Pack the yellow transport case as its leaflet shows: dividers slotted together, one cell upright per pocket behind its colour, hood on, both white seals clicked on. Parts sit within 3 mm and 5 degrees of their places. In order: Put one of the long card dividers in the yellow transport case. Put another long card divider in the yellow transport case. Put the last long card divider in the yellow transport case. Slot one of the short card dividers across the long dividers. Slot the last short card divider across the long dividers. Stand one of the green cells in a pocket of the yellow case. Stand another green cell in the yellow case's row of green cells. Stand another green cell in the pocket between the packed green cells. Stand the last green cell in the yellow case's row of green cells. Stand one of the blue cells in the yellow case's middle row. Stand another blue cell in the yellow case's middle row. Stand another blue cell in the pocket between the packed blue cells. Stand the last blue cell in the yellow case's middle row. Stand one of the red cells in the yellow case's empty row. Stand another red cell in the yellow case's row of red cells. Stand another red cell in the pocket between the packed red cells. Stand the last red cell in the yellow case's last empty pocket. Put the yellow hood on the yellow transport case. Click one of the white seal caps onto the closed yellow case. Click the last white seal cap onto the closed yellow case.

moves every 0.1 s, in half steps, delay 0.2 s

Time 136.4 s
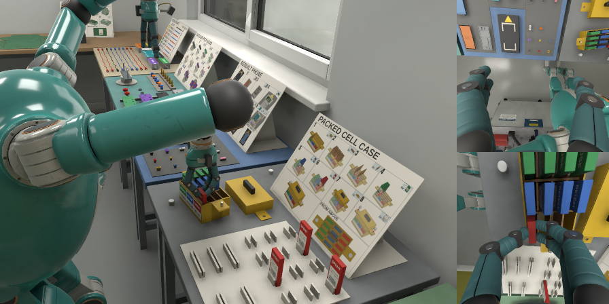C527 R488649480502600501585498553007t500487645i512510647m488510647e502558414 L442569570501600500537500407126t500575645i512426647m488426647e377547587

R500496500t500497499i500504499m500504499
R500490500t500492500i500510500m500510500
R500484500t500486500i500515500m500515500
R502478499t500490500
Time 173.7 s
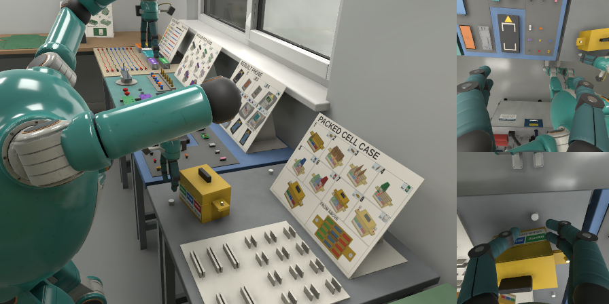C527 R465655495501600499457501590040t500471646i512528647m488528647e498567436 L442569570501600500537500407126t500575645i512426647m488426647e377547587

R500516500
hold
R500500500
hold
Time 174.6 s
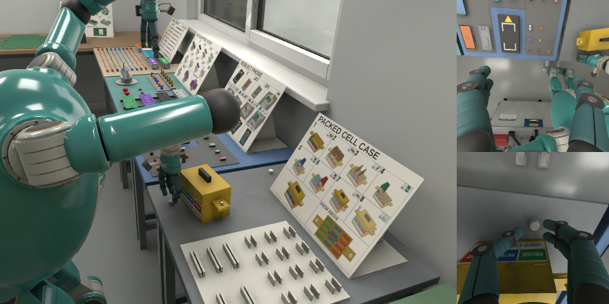C527 R464663495501600499448501585026t500478646i512521647m488522647e498570438 L442569570501600500537500407126t500575645i512426647m488426647e377546587

R500516500t500513495i500489496m500490497
Rt500501500i500498500m500498500
Rt500510497i500492498m500492498
Rt500520491i500484494m500485494
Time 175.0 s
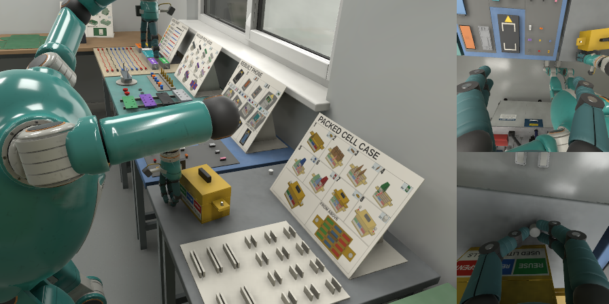C527 R464668495501600499448501585009t500487645i512513646m488514646e498574439 L442569570501600500537500407126t500575645i512426647m488426647e377546587

Rt500526485i500479490m500480491
Rt500522487i500482491m500482492
Rt500520490i500483493m500483493
Rt500517491i500485493m500484493
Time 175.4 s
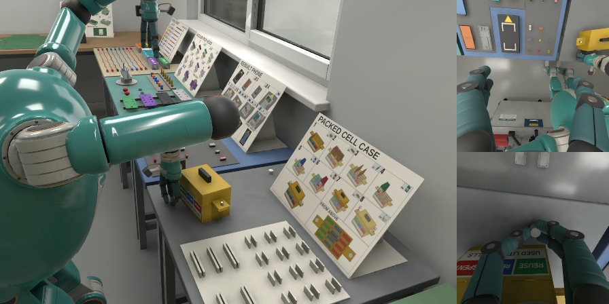C527 R464668495501600499448501585005t500490644i512511646m488513646e498574439 L442569570501600500537500407126t500575645i512426647m488426647e377546587

Rt500517492i500485494
R500498500t500516492m500485494
R500486500i500486494
R500470500t500516493m500486494
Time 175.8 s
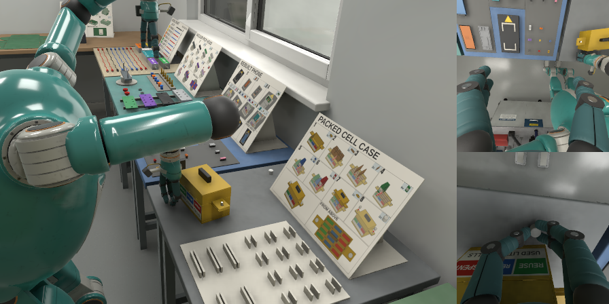C527 R464668495501600499448501585006t500489644i512511646m488513646e498574439 L442569570501600500537500407126t500575645i512426647m488426647e377546587

R500448500t500515493i500487494
R499430502e497450491
R504412507t500514493i500487495m500487495
R508404515i500488495
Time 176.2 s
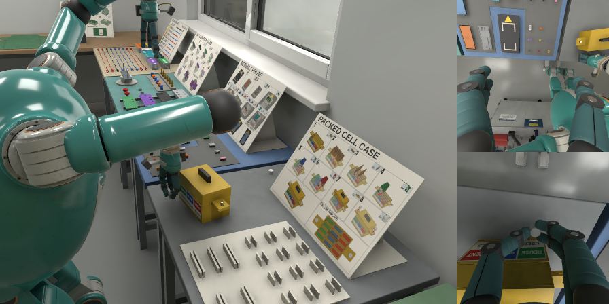C527 R464657495501600500448501585006t500489645i512511646m488513646e498567437 L442569570501600500537500407126t500575645i512426647m488426647e377547587

R513422521500510500500
R512452522500522500500t500514494m500488495
R513474519500530500500
R510486516500534500500e491484508
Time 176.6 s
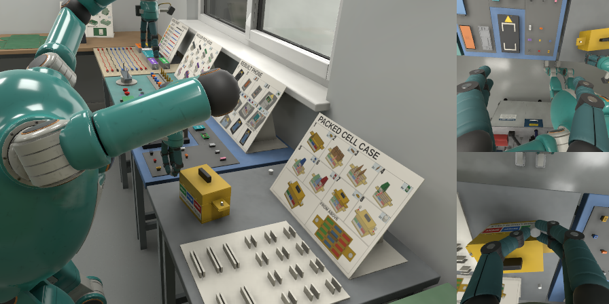C527 R466642499501600500453501588006t500489645i512511646m488513646e497559435 L442569570501600500537500407126t500575645i512426647m488426647e377547587

R507494512502536499500
R507494512502538499500
R509496513502538501500
R510496514502538501500
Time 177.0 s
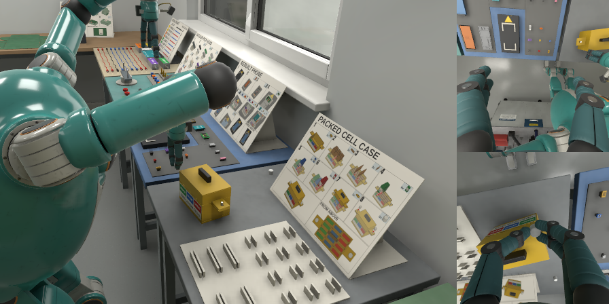C527 R468639502502600500477500597006t500489645i512511646m488513646e495556437 L442569570501600500537500407126t500575645i512426647m488426647e377547587

R510498516501538498500t500513494i500489495
R511500518501538498500
R513502521502536499500
R514502523502536499500
